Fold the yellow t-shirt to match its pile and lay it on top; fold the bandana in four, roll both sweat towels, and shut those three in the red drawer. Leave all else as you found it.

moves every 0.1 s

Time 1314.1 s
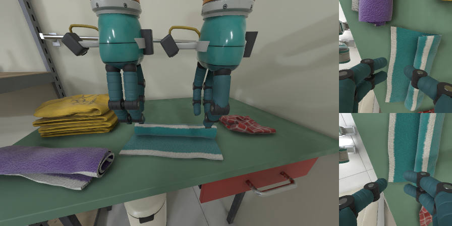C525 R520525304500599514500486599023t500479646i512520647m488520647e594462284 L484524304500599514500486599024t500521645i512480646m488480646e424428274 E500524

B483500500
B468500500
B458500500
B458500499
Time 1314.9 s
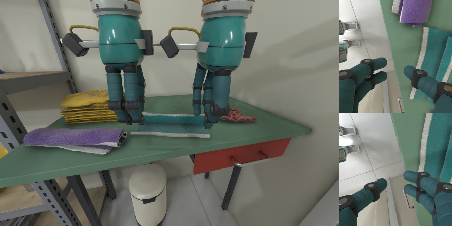C524 R520525304500599514500486599023t500479646i512520647m488520647e593462284 L484524304500599514500486599024t500521645i512480646m488480646e424428274 E500524

hold
hold
R500498497
hold
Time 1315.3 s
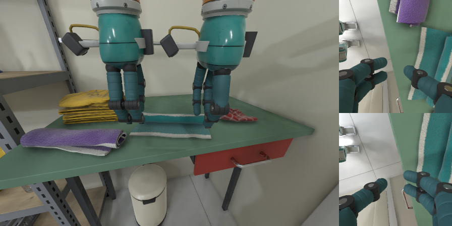C524 R520525304500599514500486599023t500479646i512520647m488520647e593462284 L484524304500599514500486599024t500521645i512480646m488480646e424428274 E500524

hold
hold
hold
R500500504t500498500i500502500m500502500 L500500505t500503500i500497500m500497500
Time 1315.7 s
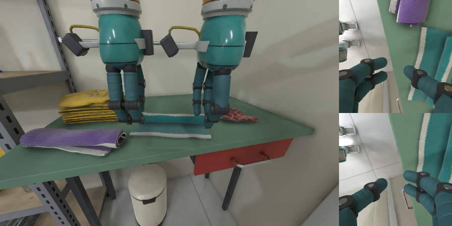C525 R520525303500599514500486599023t500479646i512520647m488520647e594462284 L484524304500599514500486599024t500521645i512480646m488480646e424428274 E500524

R500501510t500489500i500511500m500511500 L500501510t500512500i500489500m500489500
R500502512499500500500t500481500i500519500m500519500 L500502512499500500500t500519500i500481500m500481500
R500502512t500476500i500524500m500525500 L500502512t500524500i500476500m500475500
R499501512499500500500t500474500i500526500m500527500 L500502512499500500500t500526500i500474500m500473500
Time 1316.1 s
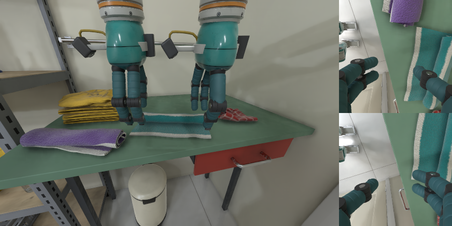C525 R520526308500599513500487599058t500461646i512537647m488537647e593463284 L484524308500599513500487599059t500539646i512462647m488463647e425430275 E500524

R499501512t500475500i500527500m500526500 L500501512t500524500i500475500m500472500
R500501512t500478499m500523499 L500501512t500520500i500478499m500477499
R500502512500500500500t500486499i500515499m500515499 L500502512499500500500i500485499m500486499
R500502512499500500500t500492499 L500502512t500508500
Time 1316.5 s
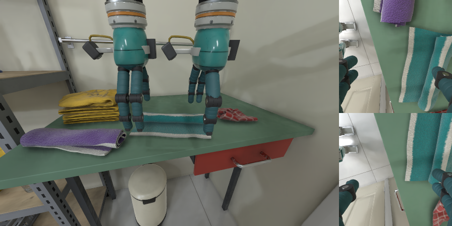C525 R520526313500599512501488599115t500433646i512564647m488566647e591463285 L484525313500599512500488599115t500566646i512434647m488433647e425433277 E500524

R500501511t500496500 L500501513t500506500
R500501511 L500501512e505503503
R500501512499500500500i500501500 L500502512499500500500t500500499e505503503
R500501512 L500502512
